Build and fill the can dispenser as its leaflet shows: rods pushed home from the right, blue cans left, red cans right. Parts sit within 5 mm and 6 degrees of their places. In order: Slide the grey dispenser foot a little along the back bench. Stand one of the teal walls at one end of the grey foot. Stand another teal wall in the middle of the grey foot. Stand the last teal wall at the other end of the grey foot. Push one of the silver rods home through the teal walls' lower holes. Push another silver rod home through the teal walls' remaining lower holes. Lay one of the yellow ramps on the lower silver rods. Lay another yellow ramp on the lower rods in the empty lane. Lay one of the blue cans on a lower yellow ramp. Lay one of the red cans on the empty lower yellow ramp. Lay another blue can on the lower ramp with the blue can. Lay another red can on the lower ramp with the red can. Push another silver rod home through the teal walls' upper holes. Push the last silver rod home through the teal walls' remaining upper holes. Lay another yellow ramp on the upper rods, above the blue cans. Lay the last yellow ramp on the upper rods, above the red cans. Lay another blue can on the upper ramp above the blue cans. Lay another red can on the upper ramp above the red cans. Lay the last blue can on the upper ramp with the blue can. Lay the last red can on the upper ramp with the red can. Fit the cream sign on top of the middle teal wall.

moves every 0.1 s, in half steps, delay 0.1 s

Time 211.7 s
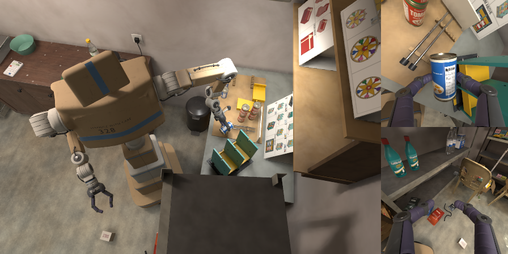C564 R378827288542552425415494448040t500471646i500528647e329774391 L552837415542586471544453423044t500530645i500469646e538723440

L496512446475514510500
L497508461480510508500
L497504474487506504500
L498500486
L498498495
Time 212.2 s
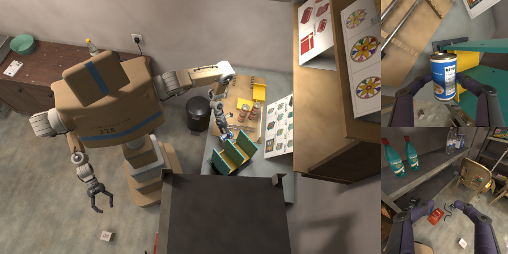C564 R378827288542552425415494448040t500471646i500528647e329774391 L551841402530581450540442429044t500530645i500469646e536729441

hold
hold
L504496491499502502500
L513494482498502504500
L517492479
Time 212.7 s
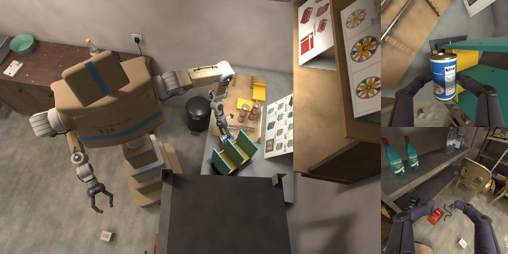C564 R378827288542552425415494448040t500471646i500528647e329774391 L552841400529581449540441430044t500530645i500469646e536729441

L515492483
L512492486500498500500
L512490486500496500500
L510490480500492500500
L510490476500490500500
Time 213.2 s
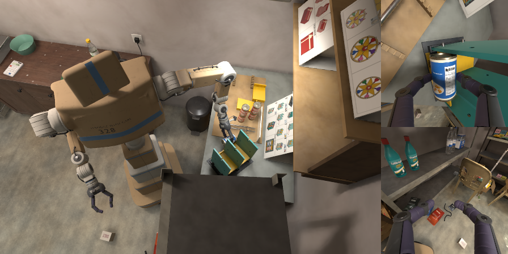C564 R378827288542552425415494448040t500471646i500528647e329774391 L556840396529581449542441431044t500530645i500469646e538728439

L513490469500488500500
L518492464500488500500
L521496462
L522498464
L522502464499500497500
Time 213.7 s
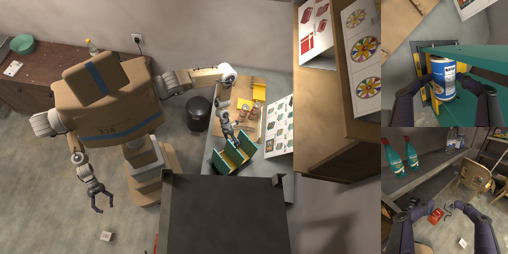C564 R378827288542552425415494448040t500471646i500528647e329774391 L561839387533581451548441434044t500530645i500469646e538728437

L521504468496500496500
L518506473494500495500
L513506478492500494500
L510506480490500493500
L510504485490500493500
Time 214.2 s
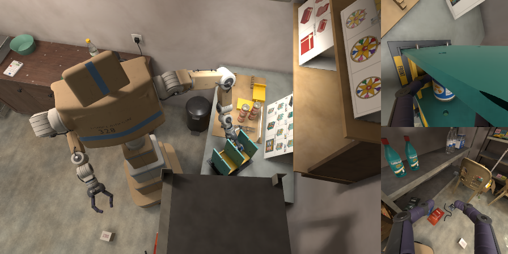C564 R378827288542552425415494448040t500471646i500528647e329774391 L566841379536577448545436437044t500530645i500469646e537734436

L509506487490500493500
L506506487492500494500
L504502493496498496500
hold
hold
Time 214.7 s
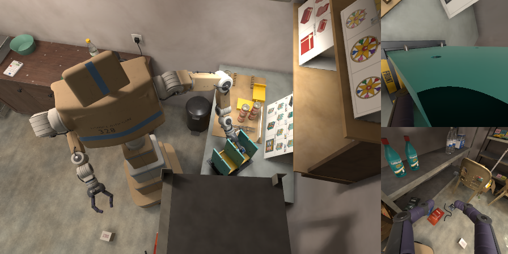C564 R378827288542552425415494448040t500471646i500528647e329774391 L569843376540572443542431442044t500530645i500469646e534740435

hold
hold
L496496503
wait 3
Lt500484496i500525493
Lt500501500i500501500
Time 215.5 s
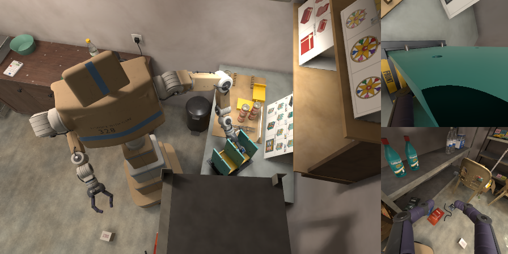C564 R378827288542552425415494448040t500471646i500528647e329774391 L569843376540572443542431442044t500530645i500469646e534740435

Lt500502500i500498500
Lt500504500i500497500
Lt500508500i500492500
Lt500508500i500490500
Li500489500
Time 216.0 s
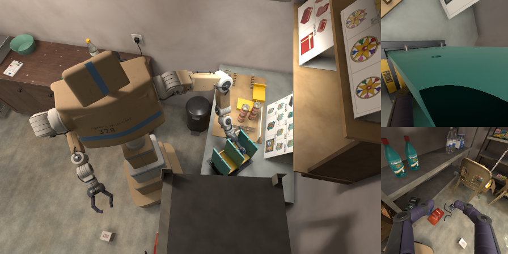C564 R378827288542552425415494448040t500471646i500528647e329774391 L569843376540572443542431442055t500537646i500466647e534740435

Li500490499
hold
hold
L491488509i500496500
L483470521
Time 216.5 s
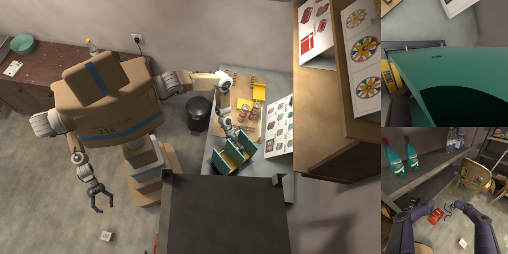C564 R378827288542552425415494448040t500471646i500528647e329774391 L569843376540572443543431442066t500541646i500458646e534740435

L473454536
L463446547i500499500
L455448558500500500500i500502500
L446456572504498500500i500504500
L445480582513494497500
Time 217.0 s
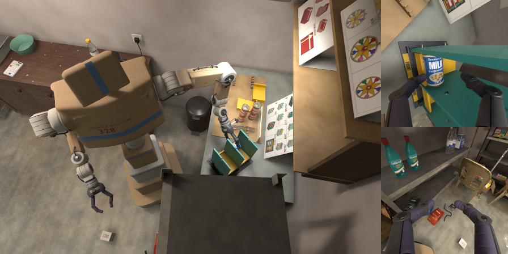C564 R378827288542552425415494448040t500471646i500528647e329774391 L560832388540573444543432441067t500541646i500457646e538728439

L453510589523488494500
L470530588530484493500
L485538589532482494500
L500538589533482492500
L511534590534484490500
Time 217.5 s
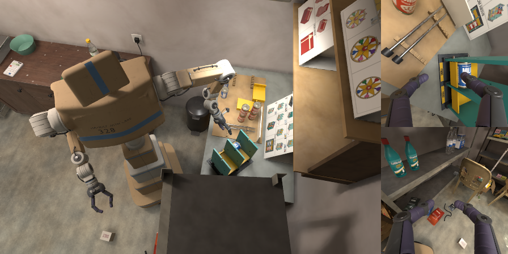C564 R378827288542552425415494448040t500471646i500528647e329774391 L552838412548581468548445432065t500541646i500459646e536728442

L515528586535486488500
L517524582536486487500
L515518572535488484500
L514510565536490482500
L510504556536490482500
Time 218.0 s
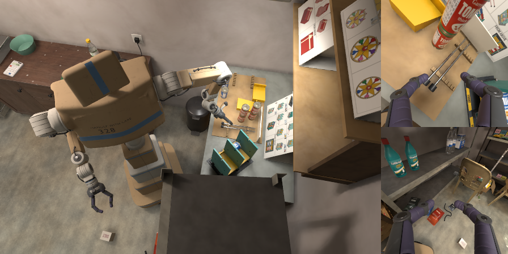C564 R378826288542552425415494448040t500471646i500528647e329774391 L557845435560580499551461423065t500541646i500459646e534733444

L508496547534492481500
L506490537533496479500
L503488530532498476500
L503486526532498476500
L502484523530498475500
